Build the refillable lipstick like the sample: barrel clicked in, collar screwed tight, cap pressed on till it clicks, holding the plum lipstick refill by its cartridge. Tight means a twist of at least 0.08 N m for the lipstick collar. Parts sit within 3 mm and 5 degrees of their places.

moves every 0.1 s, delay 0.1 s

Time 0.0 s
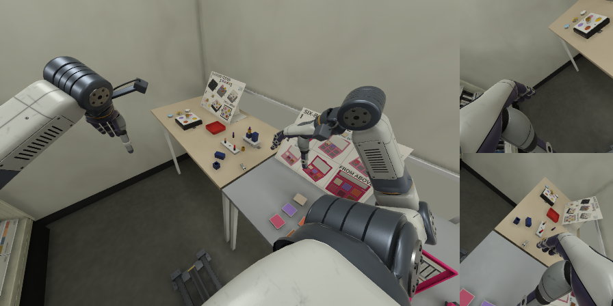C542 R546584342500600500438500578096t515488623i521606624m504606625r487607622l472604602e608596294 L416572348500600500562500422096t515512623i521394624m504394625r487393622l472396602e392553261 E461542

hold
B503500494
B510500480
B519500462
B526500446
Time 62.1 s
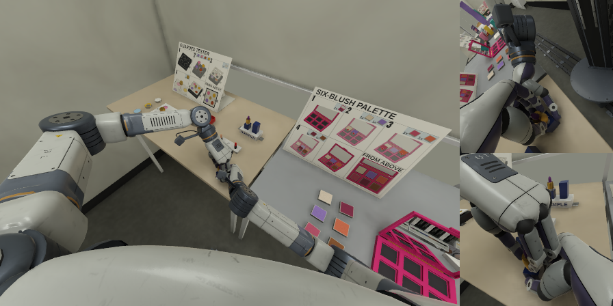C552 R488644336436567538551500586013t515527624i515565625m507545562r490542556l478542551e574630251 L488633336501600501429500570014t516468624i524440625m507439625r490457556l478458551e405568320 E509552

L500500500500557501500e548495518
L500500500500554501500t501483495i499508498m499508497
L500500500500537501500t500494498i500503499m500503499
L500501500500514501500t500501500i500499500m500499500
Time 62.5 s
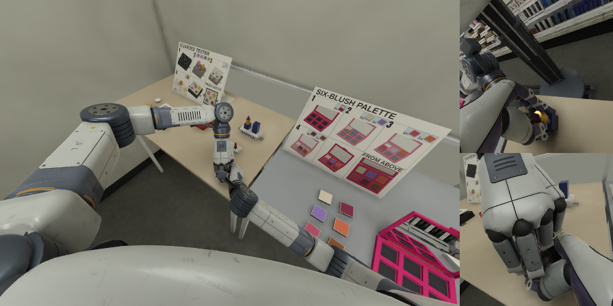C552 R488644336436567538551500586013t515527624i515565625m507545562r490542556l478542551e574630251 L488633336501600500506500600014t516468624i524439625m506439625r490457556l478458551e422567327 E509552

L499501500501481501500t500503500i500497500m500497500e487500497
L499501500501456501500t500503500i499496500m500496500
L499500501500442500500e454503485
L499500500500438500500
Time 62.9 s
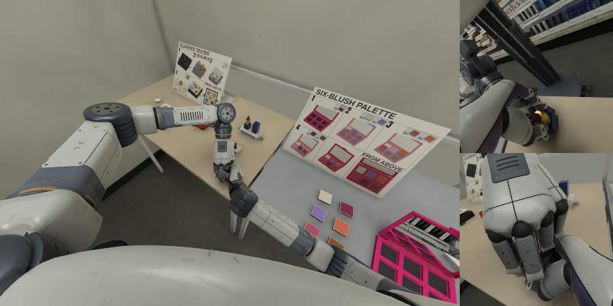C552 R488644336436567538551500586013t516527624i515565625m507545562r490542556l478542551e574630251 L488633336500600500494500600021t516472625i524436625m506436625r490457556l478458551e420568327 E509552

R499500500 L501500500500438499500
L500501499500439500500e451497475
L500500500500443499500r500501502l500501501
L500499500501448500500t499500500r500502502l500502502
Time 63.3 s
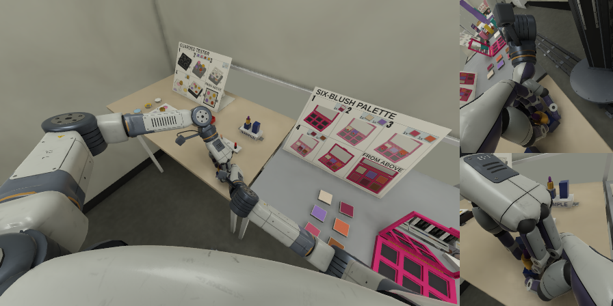C552 R488644336436567538551500586013t516527624i515565625m507545562r490542556l478542551e574630251 L488634336499600500422500562023t516472624i523435625m507435625r490457556l478458551e401568318 E509552

L500500500501452500500r500501502e475488484
L500501500500455500500r500500502l501500502
L501501500500458499500e485503487
L501500500500468499500t500495500i500505500m500505500r500501508l501501507e490514488
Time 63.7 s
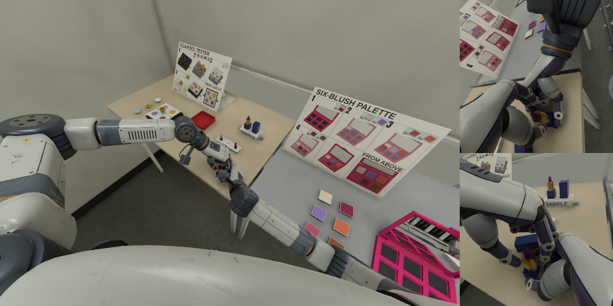C552 R488644336436567538551500586013t515527624i515565625m507545562r490542556l478542551e574630251 L488633336499600500400499500023t515473624i523435625m507435625r490459558l478460553e390564312 E509552

hold
L500500501500503500500t500495500i500505500m500505500
L500500501500522501500t500498500i500501500m500501500l500500501
L500500501500534501500t501490497i500504499m499504498r500500499l500500499
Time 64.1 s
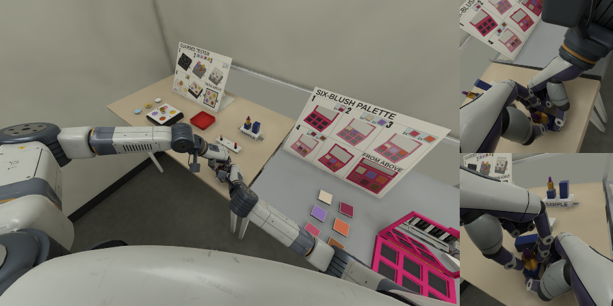C552 R488644336436567538551500586013t515527624i515565625m507545562r490542556l478542551e574630251 L488634336500600500403500475017t515470625i523438626m507438626r490460566l479461560e387567309 E509552

L500501500500542500500t501481494i499508497m499508496r500500497l500500497e515495514
L500500500500547499500t501476491i498511496m499511495l501500497
L500500500500551500500i498511496r500500497
L501500500499556500500i498512496m500511496r500500497l501499497e538507523
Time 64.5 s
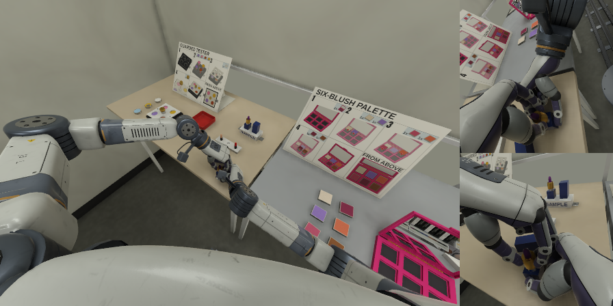C552 R488644336436567538551500586013t516527624i515565625m507545562r490542556l478542551e574630251 L488633336500600501404499527014t516468624i524439625m506439625r490460563l479461557e393566314 E509552

L501500500499559500500
L501500500500560500500m500511495r500500497l500500498e550500525
L501500500500561501500r500500497l500500498
L500500500500561501500
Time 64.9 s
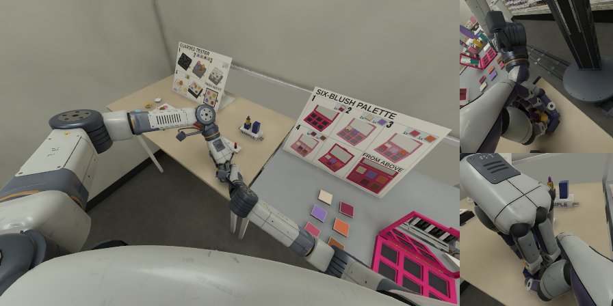C552 R488644336436567538551500586013t516527624i515565625m507545562r490542556l478542551e574630251 L488633336501600500450500586014t516468624i524439625m506439625r490460560l479460555e409568322 E509552

L500500500500554501500t500485495i499508497m500507497e545495515
L500500500500535501500t500496499i500502499m500502499r500500501l500500501
L500500500501508502500t500501500i500498500m500498500
L499500500501476501500t500503500i500496500m500496500
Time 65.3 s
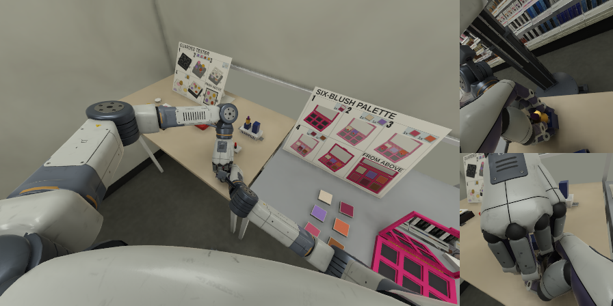C552 R488644336436567538551500586013t516527624i515565625m507545562r490542556l478542551e574630251 L488633336501600499513500599014t516468624i524439625m506439625r491460558l479460553e425566328 E509552

L499500500500453501500t500503500e464504489
Rt500515496i502488497r500501500 L498500500500441500500
L500500500500439500500i500499500m500498500e450501480
L501501500500438499500
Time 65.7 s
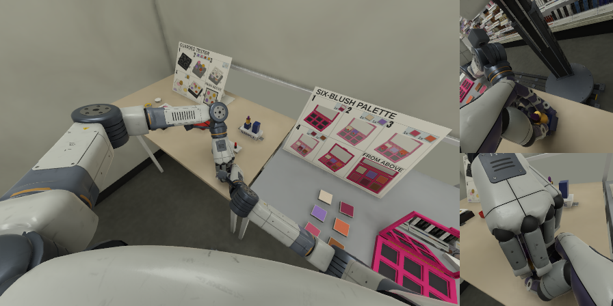C552 R488644336436567538551500586013t516527624i515565625m507545562r490542556l478542551e574630251 L488633336499600500478500597021t516472624i524435625m506436625r491460560l479460554e414567325 E509552

L500501500500440500500m499498500
L499500500500445499500r500500502l500500501e460492477
L500500500501450499500
L501500501501453500500
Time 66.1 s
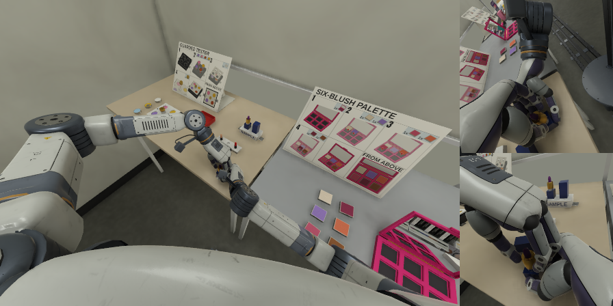C552 R488644336436567538551500586013t515528624i516566625m507545562r490543556l478542551e575630251 L488633336499600500410500543023t516472624i524435625m506435625r491460560l478460554e396567316 E509552

L501501500500456500500
L501500499499460500500t499497500i499502500m501501500r499500505l501501505e486507487
L500499500500471499500t499495500i499505500m501504500
Lt499495500
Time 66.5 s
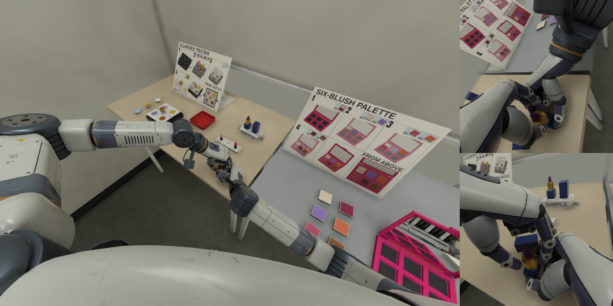C552 R488644336436567538551500586013t515528624i515566625m507545562r490543556l478542551e574630251 L488633336500600500401500484022t516472625i524435625m506434625r490460562l479461556e388564311 E509552

L500500501500507500500t500495500i500505500m500505500l500500501
L500501500500525501500t500496499i500501500m500501500
L500501501500535501500t501488496i499504498m499505498r500500498l500499498
L500501501500540500500t501480493i498508497m499509496r500500497l501500497e516497514
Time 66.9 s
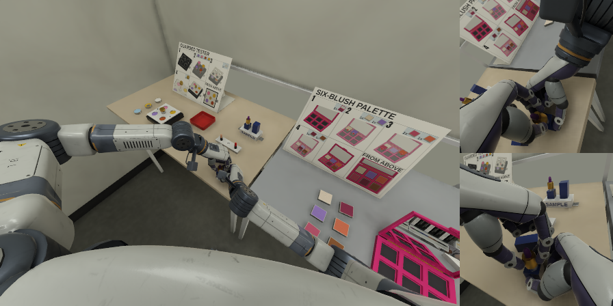C552 R488644336436567538551500586012t515528624i515566625m507545562r490543556l478542551e574630251 L488634336500600500401500486017t516469625i524439626m507437626r490460566l479461560e388566310 E509552

L500500501499545499500t501477491i498511496m499511495l501500497
L501500501500549500500r500500497l501500497
L501500500500553500500m500511495r500500497e537508522
L501500499500558500500t500479492l500500498
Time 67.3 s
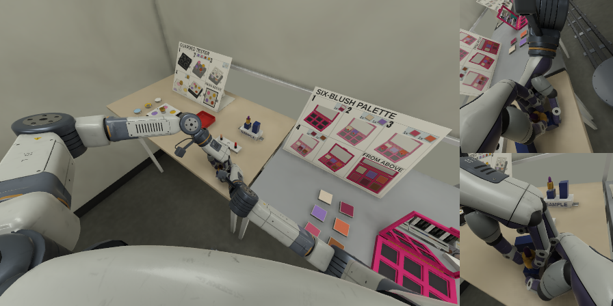C552 R488644336436567538551500586012t515528624i515566625m507545562r490543556l478542551e574630251 L488633336500600500406500535014t517467624i523439625m505437625r490460563l479461557e396566316 E509552

L501500500499560500500r500500497l500500498e550501525
L501500500499560501500
L501500500500560501500t499479492r500499497l500499498
L501500499500555501500t499485495i499507498m500508497e546495515
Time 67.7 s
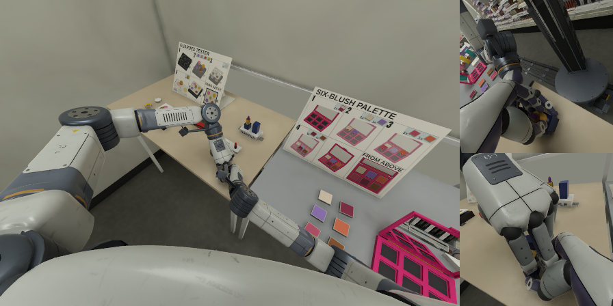C552 R488644336436567538551500586012t515528624i515566625m507545562r490543556l478542551e574630251 L488633336501600500467500594013t517467624i523440625m506437625r490460560l479461554e413567324 E509552

L501500499500537501500t500496499i500502499m500502499r500500501l500500501
L500500499500512502500t500501500i500499500m500499500
L499501499500479501500t500503500i500496500m500496500
L499501500500455501500e465505489
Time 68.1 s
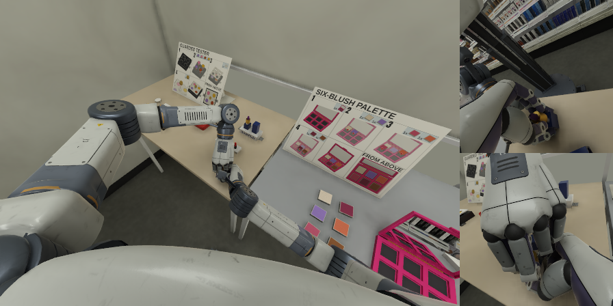C552 R488644336436567538551500586012t515528624i515566625m507545562r490543556l478542551e574630251 L488633336501600500517500599016t517469624i524439625m506437625r490460560l478460554e425566328 E509552

L498501500500441500500m500498500
L500500500500439500500e449500480
L502500500500439500500
Rt501513497i502486496 L502500500500440500500m499499500
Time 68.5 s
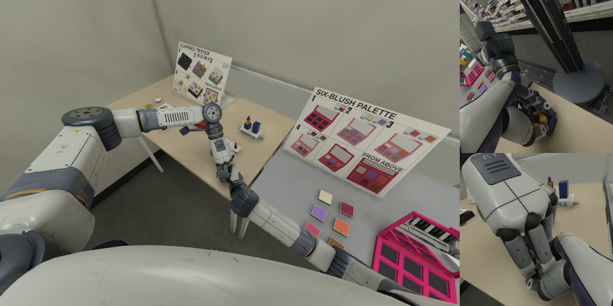C552 R489644336436566538551500586012t515528624i516566625m507545562r490543556l478542551e575630251 L488633336500600500451500587020t517471624i523436625m506435625r490460560l478460554e410568323 E509552

L500500500501444499500e458493476
L499500500501448499500
L500500501501452500500
L501501500500457500500
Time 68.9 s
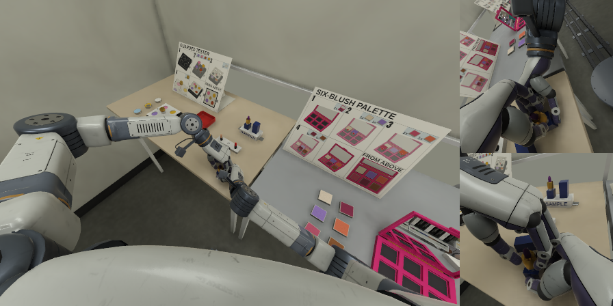C552 R488644336436566538551500586013t515528624i516566625m507545562r490543556l478542551e575630251 L488634336500600500404500529021t516471624i523436625m506435625r490460560l478460554e393565314 E509552

L501500499500460500500e487502489
L501500500500469499500t499496500i500504500m501504500r500500506l501501505e490512489
L500499501500483499500
L500500501t499498500i500504500m501504500
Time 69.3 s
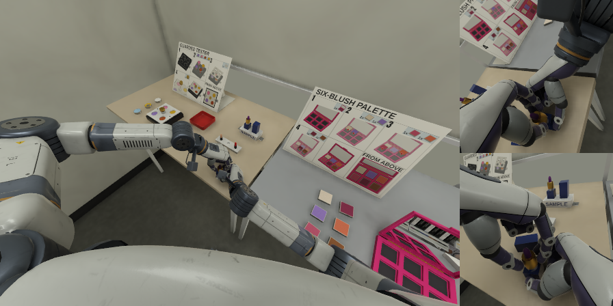C552 R488644336436567538551500586012t515528624i516566625m507545562r490543556l478542551e574630251 L488633336500600500403500476020t516470624i524436625m506435625r490460561l479461555e387565310 E509552

Li500499500m500501500
Lt500490497i499503499m500504498r500500499l500499499
Lt501481494i499507498m499507497r500500497l500500498
Lt502476491i498511496m499510495l501500497
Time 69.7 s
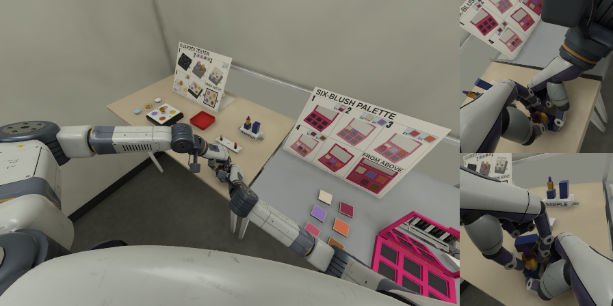C552 R488644336436567538551500586012t515528624i516566625m507545562r490543556l478542551e574630251 L488634336500600500404500472017t516470625i524438625m506437625r490460566l479461559e387566309 E509552

L500500500500503500500t502478492r500500497l501499497
L500500500500515500500m500511495r500500497l501499497e504493505
L500500501500528501500m500510496r500500497
L500500501500536500500r500500497l500500498
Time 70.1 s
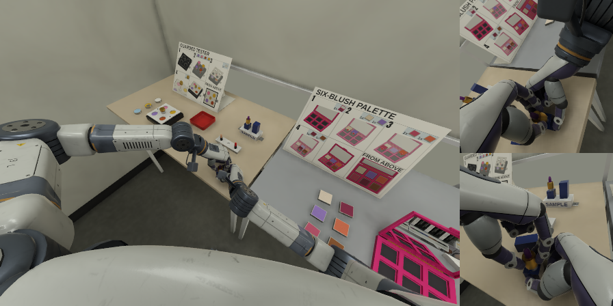C552 R488644336436567538551500586012t515528624i516566625m507545562r490543556l478542551e574630251 L488634336500600500401500484014t516468624i523439625m506438625r490460561l479460555e388566310 E509552

L500500501500542500500r500499497l500500498e518501514
L500500500500545500500
L501500500500550500500r500499498l500499498e532505521
L501500500499555500500
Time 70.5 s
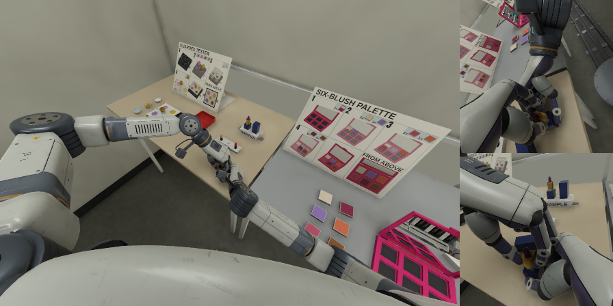C552 R488644336436567538551500586013t516528624i516566625m507545562r490543556l478542551e574630251 L488634336500600501408499540014t517468624i523439625m506438625r490459558l479460553e394565315 E509552

L501500500499558500500
L501500500500560500500t500479492r499499499l500499499e550501524
L501500500500560501500
L500500499501560501500
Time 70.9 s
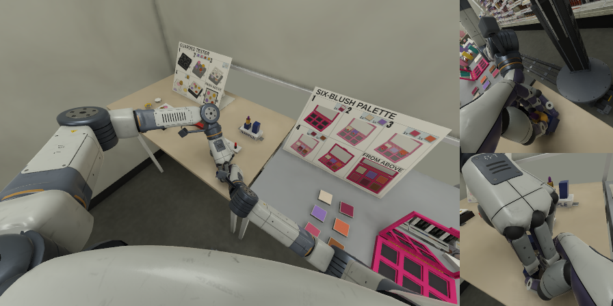C552 R488644336436567538551500586013t516528624i516566625m507545562r490543556l478542551e574630251 L488634336501600500454500589014t517468624i523439625m506439625r490459557l478459551e410567323 E509552

L500500499500550501500t500488496i499506498m500505498e540496512
L500500500500530501500t500499500i500501500m500501500
L499500500500501501500t500502500i500498500m500498500r501500500
L499501500501471501500t500502500i500497500m500497500
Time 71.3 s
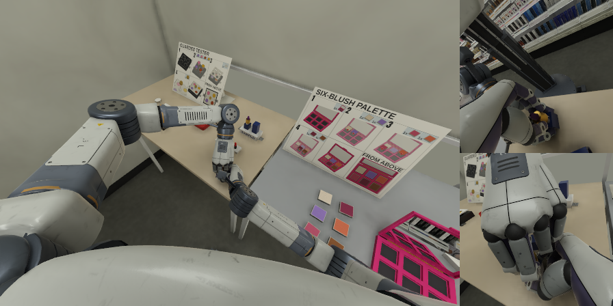C552 R488644336436567538551500586013t516528624i516565625m507545562r490543556l478542551e574630251 L488633336501600499517501599015t517468624i523438625m506438625r490458557l478458551e425566328 E509552

L499501500501450501500e461503488
L499501500500441500500m500499500
L500500500500439499500e450499480
L501501499500438500500i500501500m499499500
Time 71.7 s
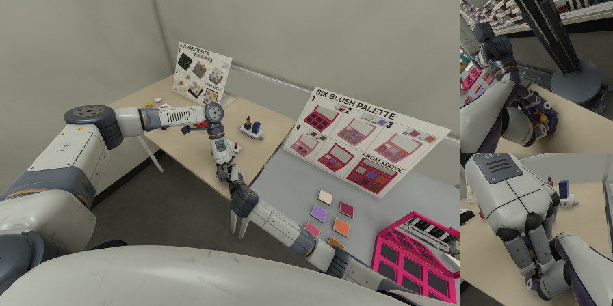C552 R488644336436566538551500586013t516528624i516565625m507545562r490543556l478542551e575630251 L488634336500600500455500589020t517471624i523435625m506436625r491458557l478458551e413567324 E509552

L500500500500441500500
L499500500500446499500e462491478
L500500501501449499500e472482484
L501500500501454500500
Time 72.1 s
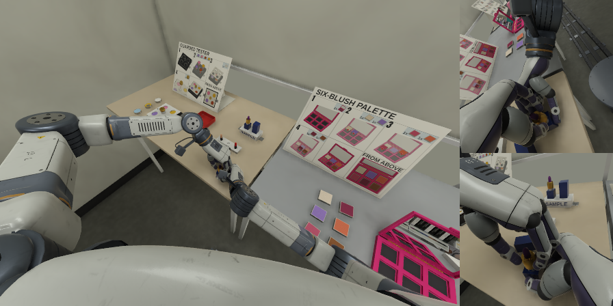C552 R488644336436567538551500586013t516528624i516565625m507545562r490543556l478542551e575630251 L488634336500600500405500532020t517471624i523436625m506436625r491458557l478458551e396565316 E509552

L501500499500459500500
L501500499500462500500t498499500i501501500m501501500r499501505l500502504e486507488
L500500500500472499500t498501500i501504500m501504500r499502510l501503509
L500500501500487499500
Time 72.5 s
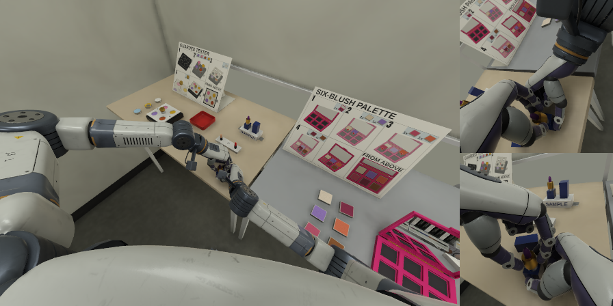C552 R488644336436567538551500586013t516528624i516565625m507545562r490543556l478542551e574630251 L488634336500600500401500484020t517471624i523437625m506436625r491459558l478459552e389561312 E509552

L500500501500508500500i500504500m500499500r500500505
L500501500500524501500i500504500
L500501501500534501500i500504500
L500500502500540500500t500495499i499501499m500503499e513513508
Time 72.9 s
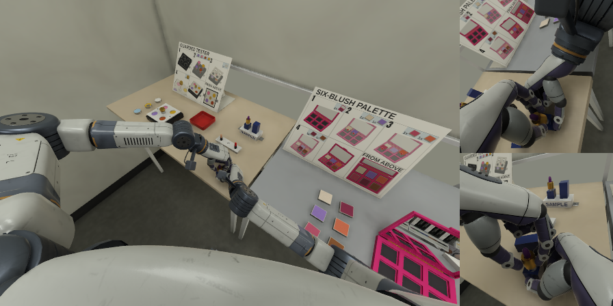C552 R488644336436567538551500586013t516528624i516565625m507545562r490543556l478542551e574630251 L488634336500600500400500492019t515472624i524441626m506436625r490460566l479461560e389562311 E509552

L500500501500547500500t501486497i498505498m500507498r500500497l500499498
L500500500500553500500t502478493i498509496m500510496l501500497
L501500500500558500500t502478493i498512496r500500497l501500497
L501500500499560500500i498513495m499509496r500500497l501500497
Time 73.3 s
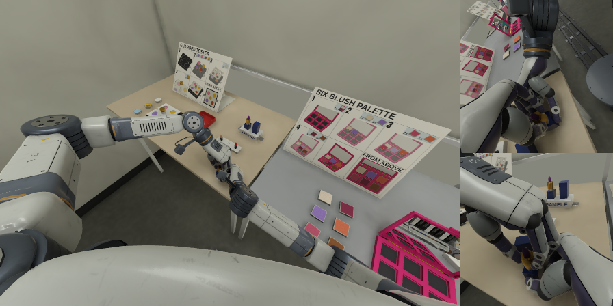C552 R488644336436567538551500586013t516528624i516565625m507545562r490543556l478542551e574630251 L488634336500600500415500553015t516469624i524440625m507439624r490460564l479461558e396567316 E509552

L501499500500560500500t501479493r500500497
L501499500500560501500m499509497r500500497l500500498e551497522
L501499500501560501500r500500497l500500498e552489521
L500500499500553501500t500487496i498507498m500505498r500500499l500500499
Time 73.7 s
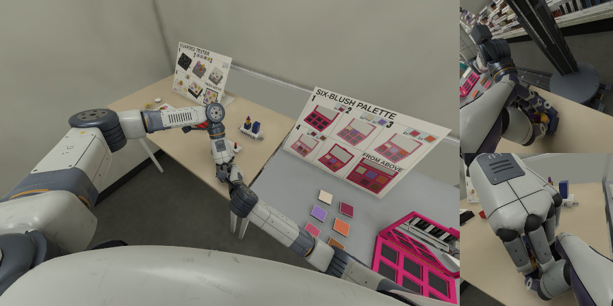C552 R488644336436567538551500586013t516528624i516565625m507545562r490543556l478542551e574630251 L488634336501600500480501598014t516469624i524441625m505440625r490460560l479461555e414570324 E509552

L500500500501533501500t500498499i500501499m500501499r500500501l500500501
L499500500501505501500t500502500i500498500m500498499e505496502
L498500501501473501500t500503500i500497500m500497500
L498500501500451501500m500497500e463502489
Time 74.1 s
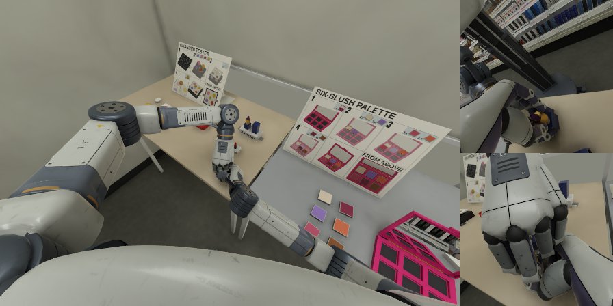C552 R488644336436567538551500586013t516528624i516565625m507545562r490543556l478542551e574630251 L488634336501600500512500599018t516471624i524439625m505438624r490460561l479461555e424567328 E509552

L499501500500441500500
L500501500500439500500e450500480
L501501500500439500500t500499500
L500501500500441500500
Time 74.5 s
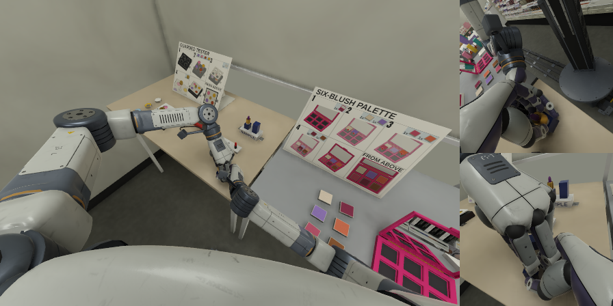C552 R488644336436566538551500586013t516528624i516565625m507545562r490543556l478542551e575630251 L488634336500600500439500579021t516473624i524437625m506436625r490460561l479461555e408568322 E509552

L500500500501445499500i500497500r500500502l500500502e460492477
L500500500501449499500m500499500
L501500501500453500500
L501500500500458500500
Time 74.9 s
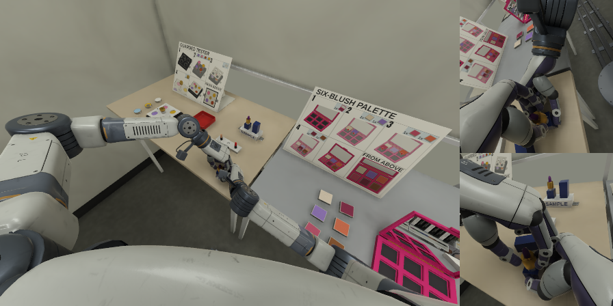C552 R488644336436566538551500586013t516528624i516565625m507545562r490543556l478542551e575630251 L488633336500600500402500517022t516472624i524435625m506436625r490460563l479461557e393565314 E509552

L501500499500461500500t499498500i500502500m500500501r500500503l500500503e488507488
L501499500500472499500t499495500i500505500m500503501
hold
L499500501500507500500t500501500i500505500m500505500
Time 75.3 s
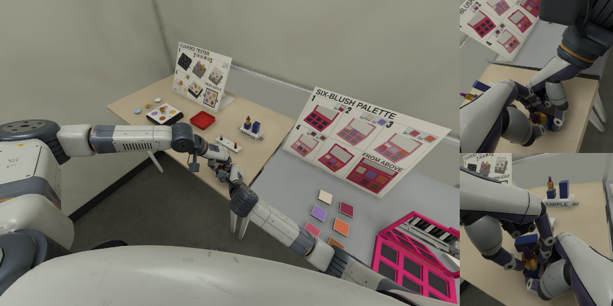C552 R488644336436567538551500586013t516528624i516565625m507545562r490543556l478542551e574630251 L488634336500600500404500473018t515470624i524438625m506436626r490460566l478461560e387566310 E509552

L500501500500525501500t500501500i500505500m500500499
Rt502514496 L500501501500535501500t500498500i499502500m500502499
L500501501500541500500t500488497i499503499m500505498r500499499l501500499e517498514
L500500501500544499500t501479494i498506497m500509497r500500497l501500497
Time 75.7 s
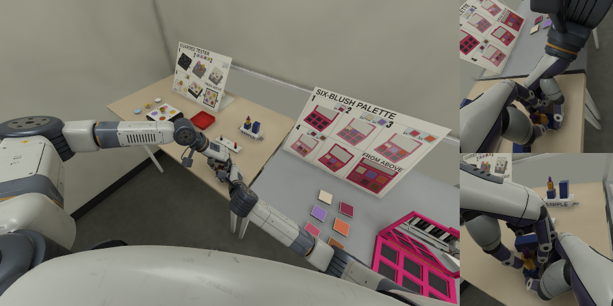C552 R488644336436567538551500586013t516528624i516565625m507545562r490543556l478542551e574630251 L488634336499600500400499505017t516471625i524440626m506438625r490460566l478461560e389565311 E509552

L500500500500548500500t501475491i498511496m500511496
L501500499500553500500i498512495r500500497l501500497e536507522
L501500500500558500500m500511495r500500497l501500497
L501500500500560500500r500500497
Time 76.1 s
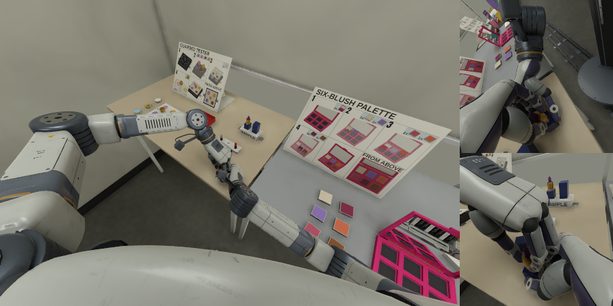C552 R488644336436567538551500586013t517528624i516565625m507545562r490543556l478542551e574630251 L488634336500600500419500558014t516468624i524440625m506439625r490460563l479461557e399567318 E509552

L501500500500560501500r500500497l500500498e551499522
L500500500500561501500r500500497l500500498
L500500499500556501500t500484495i498508498m500508497r500500498e545492515
L500500500500536501500t500495499i499502499m500502499r500500501l500500501
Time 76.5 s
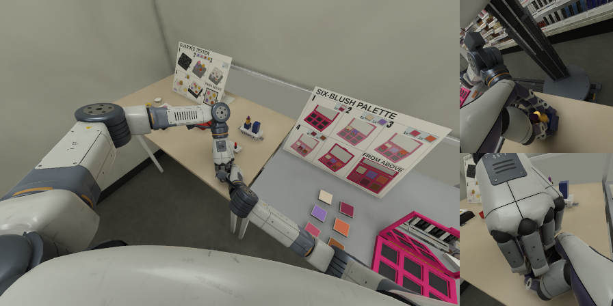C552 R488644336436567538551500586013t517528624i516565625m507545562r490543556l478542551e574630251 L488634336501600499497501600014t516468624i524441625m506439625r491460559l479461554e418567326 E509552

L500500500501511501500t500501500i500499500m500499500
Rt499514496 L499501500501479501500t500503500i500497500m500497500
L499500500500455501500t500503500i500496500m500496500
L498500501500442501500e454504484
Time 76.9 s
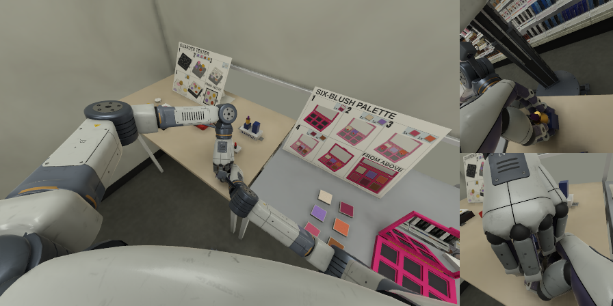C552 R488644336436567538551500586013t517527624i516565625m507545562r490543556l478542551e574630251 L488634336501600500508500600018t516471625i524439625m506437626r491460560l479461555e423566328 E509552

L500500500500439500500
L501501500501439499500m499498500e449497477
L501501499500440500500m499498500
L499500500500445500500i500499500r500500502l501500501
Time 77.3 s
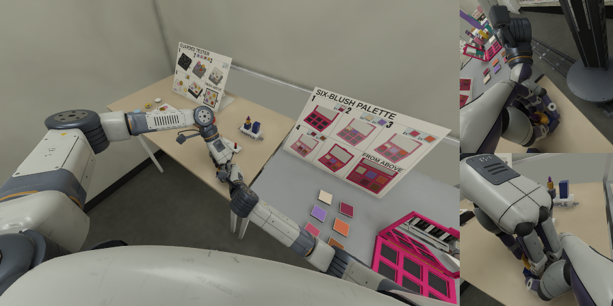C552 R488644336436567538551500586013t515528624i516565625m507545562r490543556l478542551e574630251 L488634336500600500426500567023t516473625i524436625m506434625r491460560l479461555e405568321 E509552

L500499500500449499500e467485481
L500500501501453500500l500500501
L501500501501458500500
L501501499500461500500e486501489
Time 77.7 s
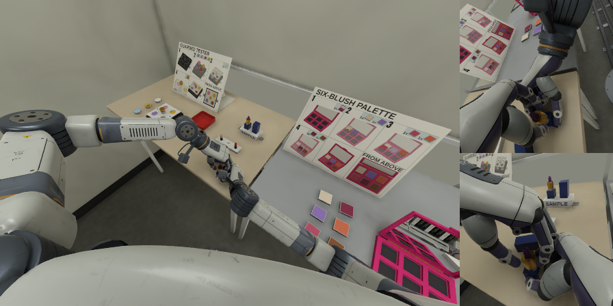C552 R488644336436566538551500586013t515528624i516565625m507545562r490543556l478542551e575630251 L488634336500600500401500513024t516473625i524435625m506434625r491460562l479461556e392562313 E509552

L501500500500469499500t499494500i500505500m500505500r499500504l500500504e489512489
L500500501500483499500
Lt499494500i500505500m500505500
L500500501t500499499i500505500m500500499
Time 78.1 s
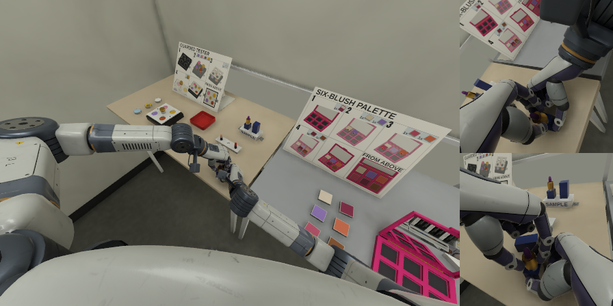C552 R488644336436567538551500586013t515528624i516565625m507545562r490543556l478542551e574630251 L488634336501600500404501472017t515470625i524438626m506437626r490460566l479461560e388564310 E509552

Lt500490497i499504499m500504498r500499500l500500499
Lt501481494i498507497m500508496r500500497l500500497
Lt501480494i498507497m500509497l501500497
L500500500500501500500t501482494r500500497
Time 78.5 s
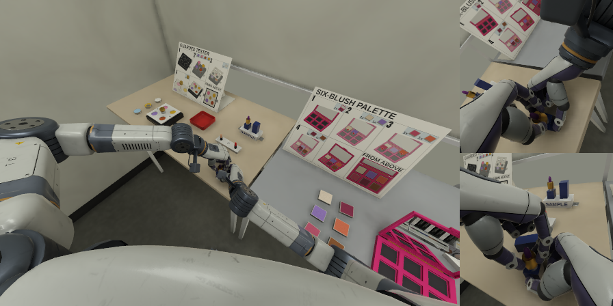C552 R488644336436567538551500586012t515528624i516566625m507545562r490543556l478542551e574630251 L488634336500600500404500472015t515468625i524440625m506438625r490460564l478461558e387564310 E509552

L500500500500513501500t501483495r500500497l501499497e504493505
Rt502514496 L500500500500526501500
L500500501500535500500t501483494r500500497
L500500501499540500500t501481493i498508497m499510496r500499497l500500498e517501513
